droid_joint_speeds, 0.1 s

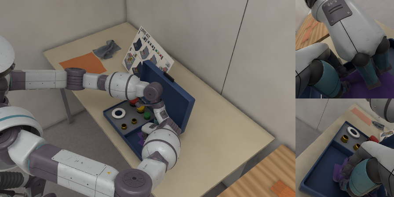R joints -52 113 59 102 128 -48 -73, 643 -321 42, 2 1 -100, 8 100 1, 0, tips 22 51 151, 30 69 154, 6 67 153. L joints 93 -2 -69 65 79 -66 -34, 725 -325 39, -3 0 -100, 3 100 0, 0, tips 23 -49 152, 29 -69 154, 6 -68 153. Torso joints 418. Base. Camera 63 -968 1263, 46 53 -72, 77 -64 2

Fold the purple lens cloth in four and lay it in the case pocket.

[0.00, 0.00, 0.00, 0.00, 0.00, 0.00, 0.00, 0.76, -0.002, -0.052, 0.009, -0.004, 0.035, 0.009, 0.003, 0.034, -0.002, 0.00, 0.00, 0.00, 0.00, 0.00, 0.00, 0.00, 0.76, 0.000, 0.051, 0.009, 0.001, -0.040, 0.009, -0.001, -0.027, 0.004, 0.000, 0.000, 0.000, 0.00]
